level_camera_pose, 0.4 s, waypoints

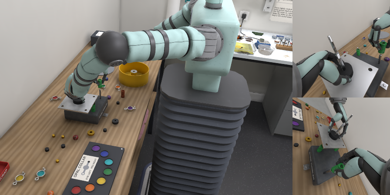R -165 673 1082, 0 100 0, -92 0 -39, 11, tips 12 27 104, 20 50 105, 6 52 105. L -238 679 949, 23 89 39, 86 0 -51, 41, tips 13 -14 105, 20 -67 105, 5 -67 105. Base. Camera 822, 4 57 82, 100 -7 0
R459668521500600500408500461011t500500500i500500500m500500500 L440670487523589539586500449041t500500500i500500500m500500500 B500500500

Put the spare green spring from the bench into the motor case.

R459669520500600500408500460000t501511497i499494498m500495498 L440669487523589539586500449026t504466489i499518497m500517495
